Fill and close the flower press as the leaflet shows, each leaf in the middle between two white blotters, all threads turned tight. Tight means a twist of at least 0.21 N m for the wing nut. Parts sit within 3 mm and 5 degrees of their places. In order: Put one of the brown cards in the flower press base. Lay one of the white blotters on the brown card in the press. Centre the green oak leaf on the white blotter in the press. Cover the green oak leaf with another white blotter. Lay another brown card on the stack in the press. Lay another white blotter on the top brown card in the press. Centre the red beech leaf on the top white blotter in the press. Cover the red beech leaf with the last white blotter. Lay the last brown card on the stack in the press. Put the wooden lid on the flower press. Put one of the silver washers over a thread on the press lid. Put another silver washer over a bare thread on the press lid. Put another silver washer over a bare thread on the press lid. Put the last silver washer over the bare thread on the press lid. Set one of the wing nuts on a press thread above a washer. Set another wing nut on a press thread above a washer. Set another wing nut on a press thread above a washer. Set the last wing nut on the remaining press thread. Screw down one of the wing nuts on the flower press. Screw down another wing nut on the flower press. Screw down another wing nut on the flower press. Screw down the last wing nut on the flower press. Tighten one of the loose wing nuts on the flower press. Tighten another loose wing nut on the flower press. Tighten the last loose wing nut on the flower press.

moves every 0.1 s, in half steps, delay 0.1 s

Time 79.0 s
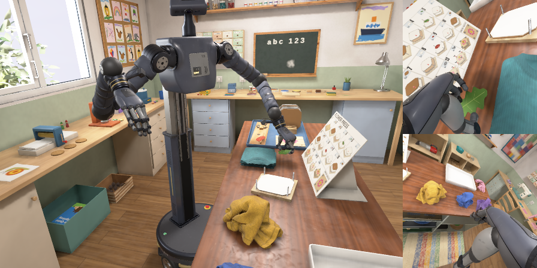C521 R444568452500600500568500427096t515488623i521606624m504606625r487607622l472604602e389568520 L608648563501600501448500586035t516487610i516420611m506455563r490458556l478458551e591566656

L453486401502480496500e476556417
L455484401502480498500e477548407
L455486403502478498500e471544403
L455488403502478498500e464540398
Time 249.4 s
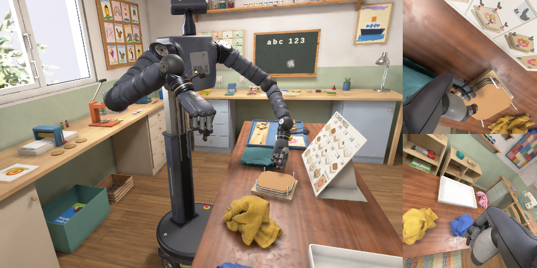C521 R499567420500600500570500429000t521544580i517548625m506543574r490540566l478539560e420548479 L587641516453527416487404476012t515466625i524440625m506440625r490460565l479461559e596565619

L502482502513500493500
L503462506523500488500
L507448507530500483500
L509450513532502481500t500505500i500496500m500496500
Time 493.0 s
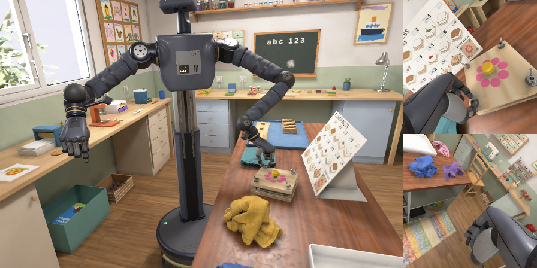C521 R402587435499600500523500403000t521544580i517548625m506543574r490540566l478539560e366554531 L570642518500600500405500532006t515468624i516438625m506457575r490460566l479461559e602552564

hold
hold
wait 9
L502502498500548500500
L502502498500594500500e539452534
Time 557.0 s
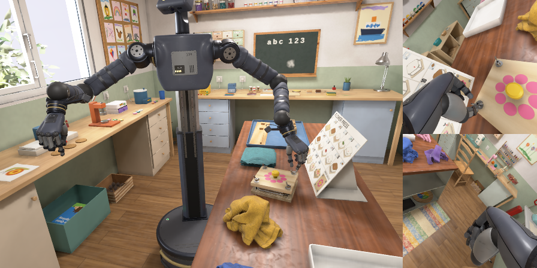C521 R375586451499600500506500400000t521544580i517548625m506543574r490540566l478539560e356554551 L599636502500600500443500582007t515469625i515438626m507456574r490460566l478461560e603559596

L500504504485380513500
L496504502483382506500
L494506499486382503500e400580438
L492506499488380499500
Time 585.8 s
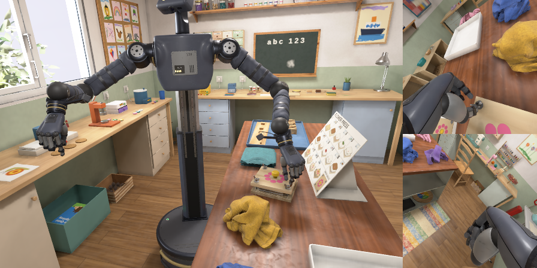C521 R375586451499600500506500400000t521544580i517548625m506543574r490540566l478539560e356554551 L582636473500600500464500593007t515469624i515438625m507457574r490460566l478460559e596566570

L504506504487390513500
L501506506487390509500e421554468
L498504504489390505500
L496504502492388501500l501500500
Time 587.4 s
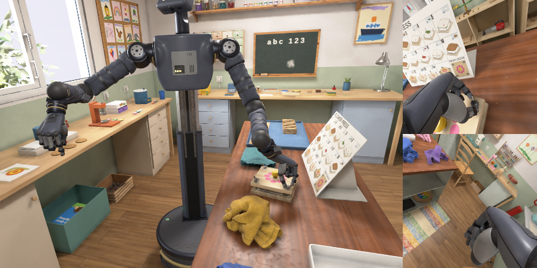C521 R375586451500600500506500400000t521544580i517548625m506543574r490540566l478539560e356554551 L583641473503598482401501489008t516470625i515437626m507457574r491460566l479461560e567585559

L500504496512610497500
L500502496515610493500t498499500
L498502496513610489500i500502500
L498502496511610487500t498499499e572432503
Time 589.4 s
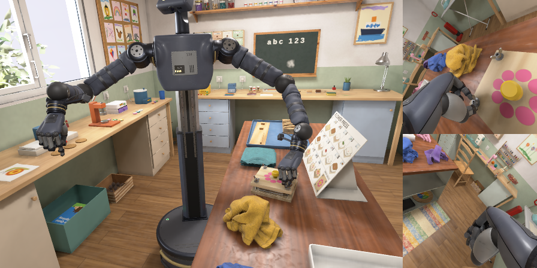C521 R375587451499600500506500400000t521544580i517548625m506543574r490540566l478539560e356554551 L582641473511598485582500557003t516466624i516441625m507456569r490460561l479461555e601555560

Lt499499500i500501500l500500501
L500504498500486500500
L500504498502462502500t500500499i500500499l501500500
L500504498504448502500t500502500i500498500l500500499
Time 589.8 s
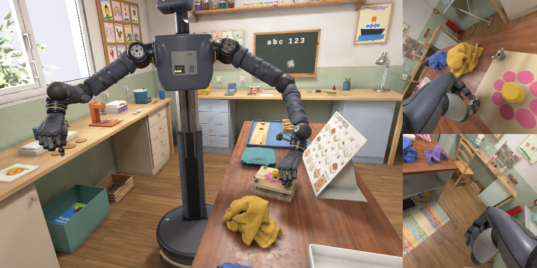C521 R375587451499600500506500400000t521544580i517548625m506543574r490540566l478539560e356554551 L582641473512598486578500563002t516466624i516441625m507456568r490459561l478460555e601555560

L500500498504446502500t501503500i500496500e515476508
L500494496502450504500e509490513
L500492496501452506500t500502500m500500502r500500502l501500501
L502494498503450506500t499501500i499498500m500501503
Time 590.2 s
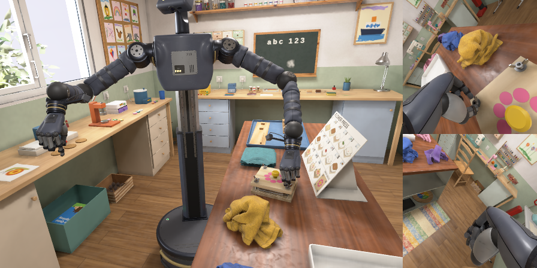C521 R375587450499600500506500400000t521544580i517548625m506543574r490540566l478539560e356553551 L582640473513599493549500587007t516469624i516438625m507456568r490459561l478460555e603552562

L502492498503444508500t499501500m500500505r500500502l500500503
L502490496501432510500m499500504r500501504l500501504
L504488496501418512500t500496499i501504499r500501503
L506486499498406516500t500499501i500501501r500500502
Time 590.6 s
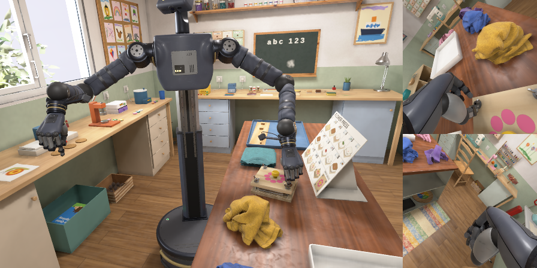C521 R375587451499600500506500400000t521544580i517548625m506543574r490540566l478539560e356553551 L582638473508600500506500600008t515470624i515436625m506457573r490460565l478461559e602556566

L506490501494396518500t500495499i500504499l501500500
L506498501490392517500t501489497i502510497m500500497r500500497l501500498
L504504502488390515500t500501500i500499500m500500501r500500501l501500500
L504506504489390511500r500500501l500500501e434560479
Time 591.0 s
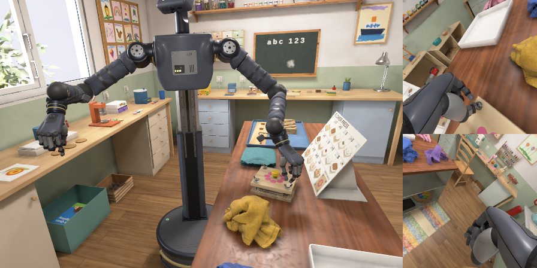C521 R375587451499600500506500400000t521544580i517548625m506543574r490540566l478539560e356553551 L582635472495600495436501577000t516461622i517444623m506457572r490460564l479461558e595568569

L502506504489390507500t499507502
L498504502488390503500
L496506504492390501500
L496504502494388499500e409516419
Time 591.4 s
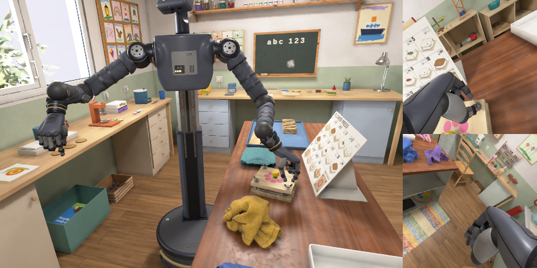C521 R375586451499600500506500400000t521544580i517548625m506543574r490540566l478539560e356554551 L583636473499598482400500506006t515468624i516438625m506457575r490460566l479461560e579580563

L494504497500388500500
L494506497504396500500
L494526499504436500500
L496542500502484500500
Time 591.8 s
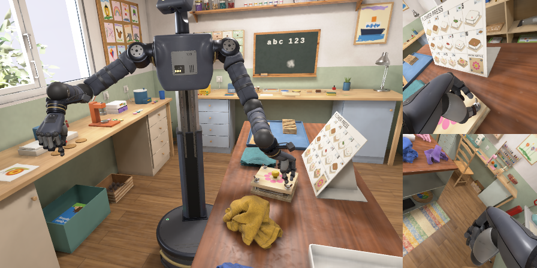C521 R374587450499600500506500400000t521544580i517548625m506543574r490540566l478539560e356553551 L582636473512598485424500435006t515469624i516438625m506457575r490460566l479461560e560580545

L504534500500542500500
L506512501498586500500e564524583
L506504503500606500500e589514599
L504504500504612502500
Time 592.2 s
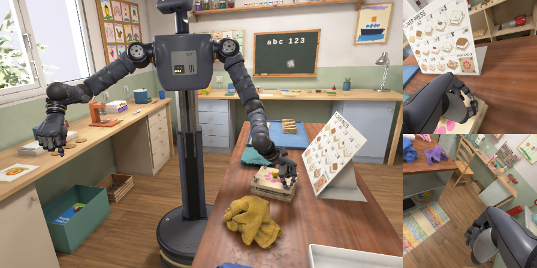C521 R374587451500600500506500400000t521544580i517548625m506543574r490540566l478539560e356554551 L583641473506598482405500468007t515469624i515437625m506457575r490460566l479461560e563582550

L502504496510612501500i500501500
L501502494512612497500e591460555
L501502494513610495500
L498502496513610491500
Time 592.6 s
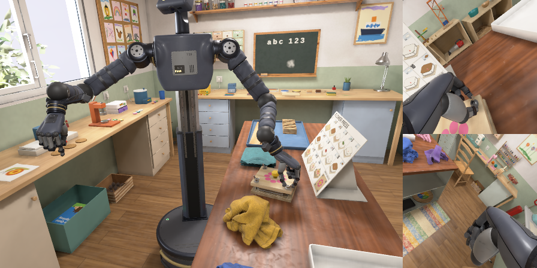C521 R375587451500600500506500400000t521544580i517548625m506543574r490540566l478539560e356554551 L583641473495599490412501548007t516469624i515437625m506457575r490460566l479461560e582578565

L498502496513610487500t499499500
L496502496512608485500i500502500e562432498
L496502498506604484500
L496504500504600484500t499500500
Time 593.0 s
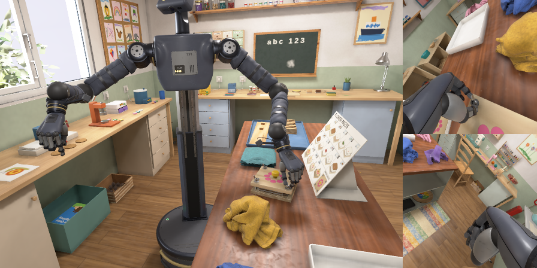C521 R375587451499600500506500400000t521544580i517548625m506543574r490540566l478539560e356554551 L582641473503600501473500596007t515469625i515437626m506457575r490460566l479461560e596566568

L498504500501588486500
L500502500497574490500
L500500502497562494500
L502502502496552496500
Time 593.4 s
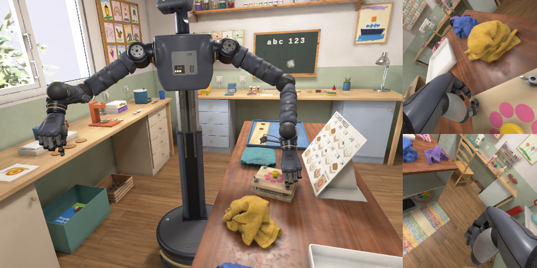C521 R375587451499600500506500400000t521544580i517548625m506543574r490540566l478539560e356554551 L582642473512599495538500592007t515469625i515438626m506457575r490460566l479461560e603553562

L502502500498546496500
L502502500498544496500i500502499
L502502500498550498500
L502502502496558498500e484530502
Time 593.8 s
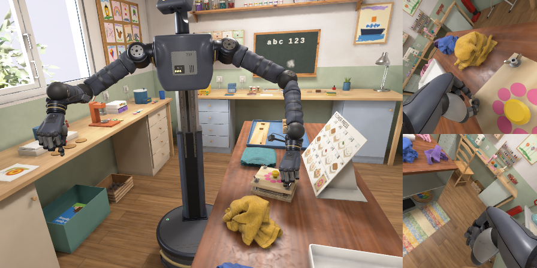C521 R374587451499600500506500400000t521544580i517548625m506543574r490540566l478539560e356554551 L582642473513599489567499574007t516469625i515439625m506457575r490460566l479461560e603552560

L500502502496550500500
L500502500498526500500t498499499
L500502498502498500500t498501499i499498500
L500502498504468502500
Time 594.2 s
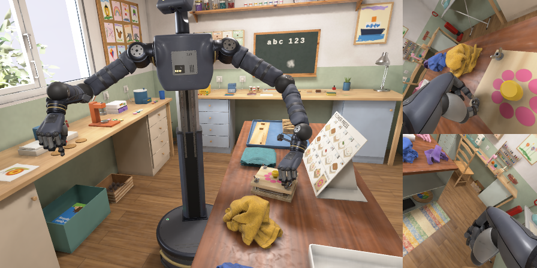C521 R375587451499600500506500400000t521544580i517548625m506543574r490540566l478539560e356553551 L582642473511598485581500558007t516469624i515439625m506457575r490460566l479461560e601555560

L500502498504448502500
L502498498502446502500t498501500i500498500
L500494498502450504500t500500501e513484509
L500494498501454506500
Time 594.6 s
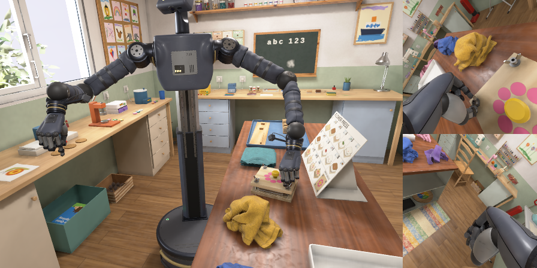C521 R375587451499600500506500400000t521544580i517548625m506543574r490540566l478539560e356553551 L582641473514599491557500582009t514471624i515437625m506457575r490460566l479461560e603552561

L498496498501456506500t501500500
L500492498503450506500e491530527
L502492498503436508500t501498500i500501501e485544535
L506488499501420512500t501495499i500502499m500500499e479548532
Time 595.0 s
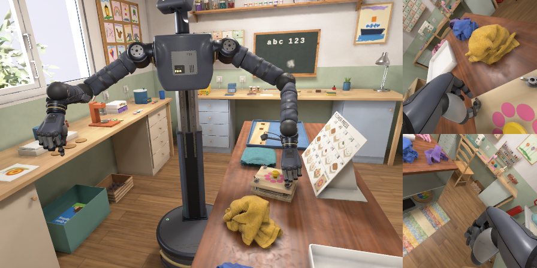C521 R375586450499600500506500400000t521544580i517548625m506543574r490540566l478539560e356554551 L581639473510599498525500597009t515470624i516436625m506457575r490460566l479461560e603554564

L508484497498406516500t500499500i500502500e474550524
L508490499496396518500e462556516
L506498501492388517500e449562505
L504502502488384517500
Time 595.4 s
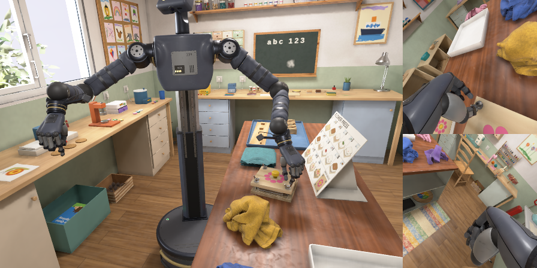C521 R375587451499600500506500400000t521544580i517548625m506543574r490540566l478539560e356554551 L582636473498600499456500590006t515469624i516438625m506457574r490460566l479461560e597565570

L502504504487384513500
L500506504487384509500
L498506504487384505500e409548447
L496504502492382501500
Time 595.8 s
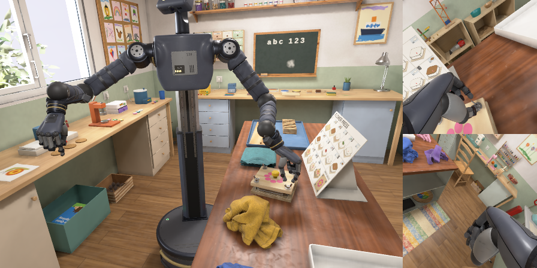C521 R375586451499600500506500400000t521544580i517548625m506543574r490540566l478539560e356554551 L583636473497598483401499515007t515469624i516438625m506457574r490460566l479461560e577581564

L494504499496382498500
L492504497500382498500e406490392
L494506497504384502500e421462380
L494518497506418503500
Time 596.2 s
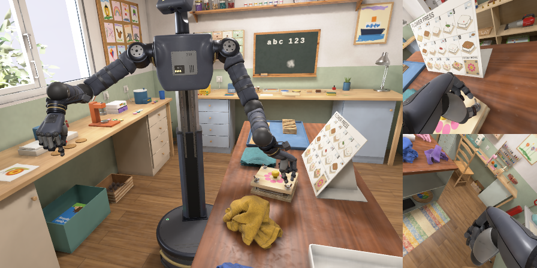C521 R375587451499600500506500400000t521544580i517548625m506543574r490540566l478539560e356554551 L583636473511598483418499443007t515469624i516438625m506457574r490460566l479461560e562583549

L494538499504464502500
L498536502502492500500
L500518500
hold
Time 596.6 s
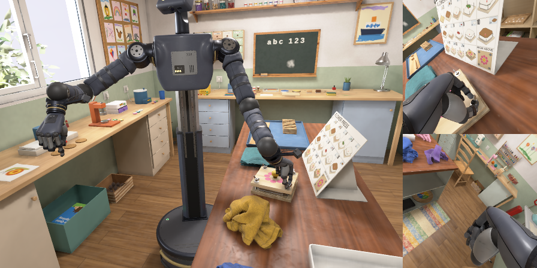C521 R375587451499600500506500400000t521544580i517548625m506543574r490540566l478539560e356554551 L582641473513598489436500423007t515469624i516438625m506457574r490460566l479461560e553577537

hold
hold
hold
L506502501498544500500
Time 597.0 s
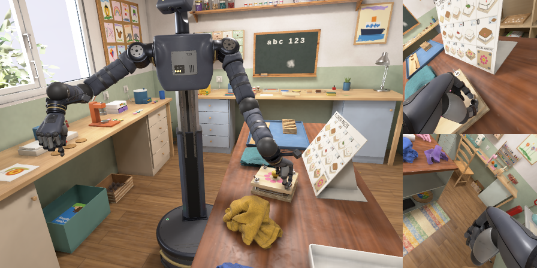C521 R374587450499600500506500400000t521544580i517548625m506543574r490540566l478539560e356554551 L582642473513598489436500423007t515469624i516438625m506457574r490460566l479461560e553577536

L506502501496588498500
L504504504498608498500e577538612
L504502500502610500500
L504504498506612501500
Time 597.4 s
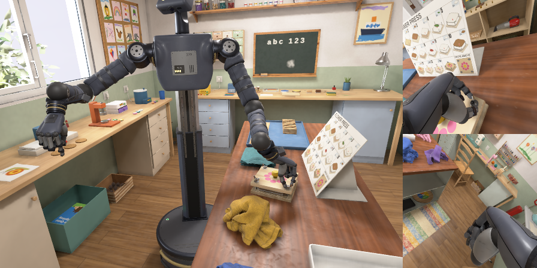C521 R375586451500600500506500400000t521544580i517548625m506543574r490540566l478539560e356554551 L583641473505598482403501474008t516470624i515437626m506457574r490460566l479461560e563584552

L504504496510612501500t499499500e595472572
L502502496512612497500
L501502494513610495500t499498500
L498504496513610491500e578440520
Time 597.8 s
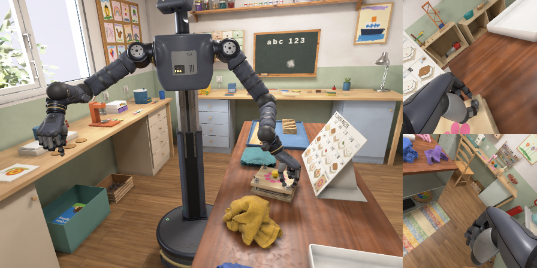C521 R375587451500600500506500400000t521544580i517548625m506543574r490540566l478539560e356554551 L583641473495599491415501553008t516469625i515437626m506457574r490460566l479461560e581579567

L498502496511610487500
L498502496510610483500t499499500
L496502498506608482500
L496502500502596484500i500502499
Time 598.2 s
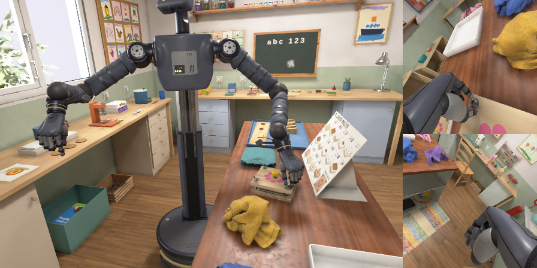C521 R375587451499600500506500400000t521544580i517548625m506543574r490540566l478539560e356554551 L582642473504600501480500598007t515469625i515437626m506457574r490460566l479461560e596567569

L498502500499582488500
L500502500497570492500
L502502502497560494500t500501500e519450470
L502502502496552496500
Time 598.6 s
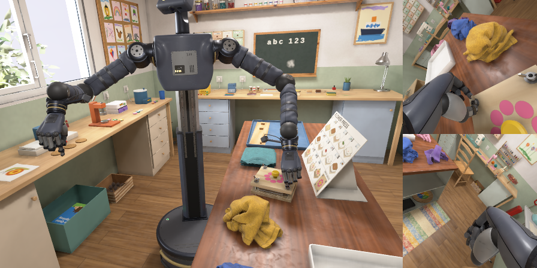C521 R375587451499600500506500400000t521544580i517548625m506543574r490540566l478539560e356554551 L582642473512599495537500593006t515468625i515438625m506457574r490460566l479461560e602555564

L504502500498546496500i500501500
L502502500498548496500
L500502500498554498500t499500499e486528503
L500502502496556500500t498500499
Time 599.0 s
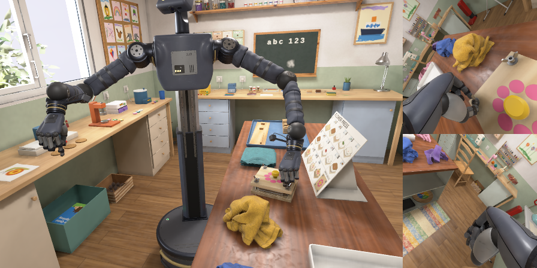C521 R374587451499600500506500400000t521544580i517548625m506543574r490540566l478539560e356553551 L582642473513598489567499574007t516469625i515438625m506457574r490460566l479461560e603552560

L502502502498538500500
L502502500498512500500t498501499i500499500
L500502498500480500500t498501500
L500502498504454500500i499498500
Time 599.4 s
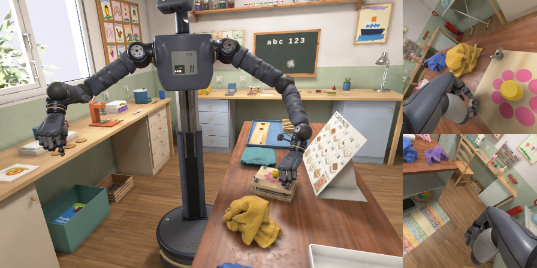C521 R375587450499600500506500400000t521544580i517548625m506543574r490540566l478539560e356554551 L582642473511598485580500560008t516470624i515438625m506457574r490460566l479461560e600556560

L500500498504444502500
L500496498502446504500i500499500e513486511
L500494498501450506500t501500500
L500494498503452506500
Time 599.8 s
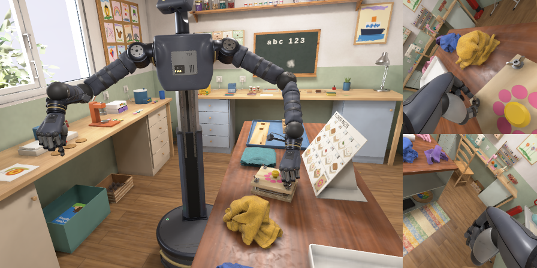C521 R375587451499600500506500400000t521544580i517548625m506543574r490540566l478539560e356554551 L582641473513599492552500585009t514470624i515437625m506457574r490460566l479461560e603552562

L502492498503446508500
L502490496501436510500
L504488496501424512500t500499500i500501500
L506488499501410514500t501494499i501506499m500500499r500500499l500500499
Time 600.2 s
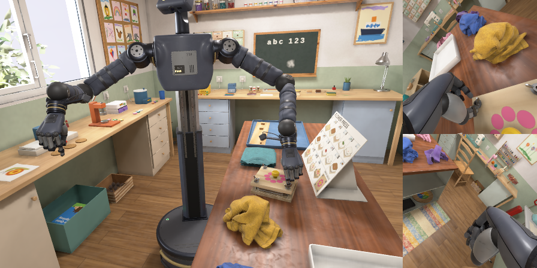C521 R375587451499600500506500400000t521544580i517548625m506543574r490540566l478539560e356554551 L582638473508600499512500599009t515470624i516437625m506457574r490460566l479461560e603556566

L506490499496398516500t500499500i500501500m500500501r500500501l501500500
L506494501492390517500t500494499i500505499m500500499r500500499l500500499
L504500502488388517500t499502500i499499500m500500501r500500501l500500501
L504504504487386513500t500502501i500498501
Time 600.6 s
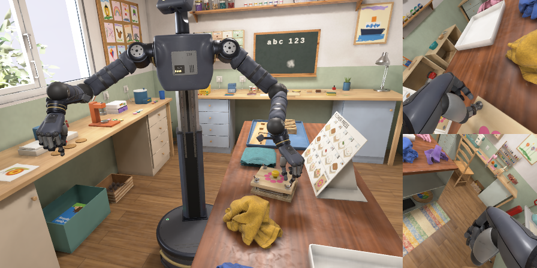C521 R375587451499600500506500400000t521544580i517548625m506543574r490540566l478539560e356554551 L582636473496600497441500581002t515466623i516441624m506457574r490460565l479461559e595567570

L502506504487386509500t500503501
L500506504487386505500
L496506502490386503500i499499500e408536435
L494506501496386500500
